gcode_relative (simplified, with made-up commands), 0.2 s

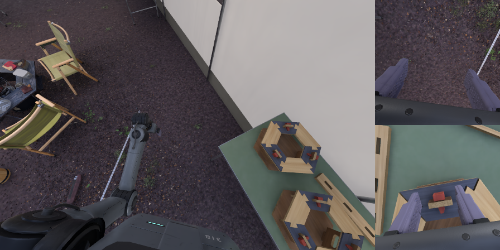R 26 -814 985, -12 -22 -97, -88 47 0, 57. L 410 284 876, 0 0 -100, 0 100 0, 94. Base. Camera 214 11 1656, 35 7 -93, 19 -98 0

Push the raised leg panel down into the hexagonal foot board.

T1 G91 G1 X0.0 Y-0.3 Z29.7 A0.0 B0.1 C0.0 S90.3
